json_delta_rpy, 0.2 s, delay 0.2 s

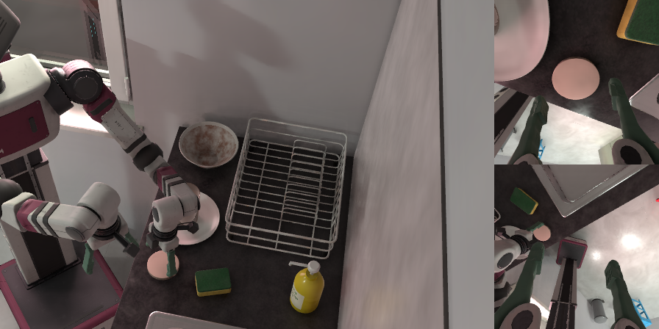R 526 58 341, 0 0 -100, 0 -100 0, 100. L 438 224 54, 0 -12 -99, 100 0 0, 100. Camera 1255 -162 1594, -49 39 -78, 57 82 6

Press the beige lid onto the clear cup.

{"right": {"position": {"x": 0.0, "y": -0.1, "z": 0.0}}, "left": {"position": {"x": 0.2, "y": -0.2, "z": -18.7}}}
